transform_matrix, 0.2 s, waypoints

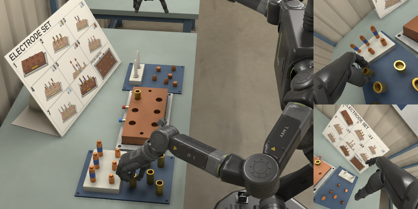R 550 -289 321, 0 0 -100, 100 0 0, 96, tips 15 -12 123, 24 105 124, 6 106 125, -10 40 66, -22 39 59. L 543 340 42, 0 0 -100, -100 0 0, 21, tips 15 -28 124, 24 -64 126, 6 -64 126, -10 -41 66, -21 -39 60. Base. Camera 359 1396 1192, 8 -78 -62, -99 -10 0
right matrix: 0.000 1.000 -0.003 0.550 1.000 0.000 0.000 -0.289 0.000 -0.003 -1.000 0.321; gripper: 0.096; thumb: 0.015 -0.012 0.123; index: 0.024 0.105 0.124; middle: 0.006 0.106 0.125; ring: -0.010 0.040 0.066; little: -0.022 0.039 0.059
left matrix: -0.001 -1.000 0.002 0.543 -1.000 0.001 -0.005 0.340 0.005 -0.002 -1.000 0.042; gripper: 0.021; thumb: 0.015 -0.028 0.124; index: 0.024 -0.064 0.126; middle: 0.006 -0.064 0.126; ring: -0.010 -0.041 0.066; little: -0.021 -0.039 0.060
base: 0.000 0.000 0.000

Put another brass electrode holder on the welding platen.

right matrix: 0.000 1.000 -0.003 0.550 1.000 0.000 0.002 -0.289 0.002 -0.003 -1.000 0.321; index: 0.024 0.106 0.124; middle: 0.005 0.106 0.125; ring: -0.010 0.040 0.067; little: -0.021 0.039 0.060
left matrix: -0.001 -1.000 0.001 0.543 -1.000 0.001 -0.004 0.340 0.004 -0.001 -1.000 0.042; gripper: 0.005; thumb: 0.015 -0.029 0.123; index: 0.024 -0.063 0.125; middle: 0.006 -0.063 0.125; little: -0.021 -0.038 0.059
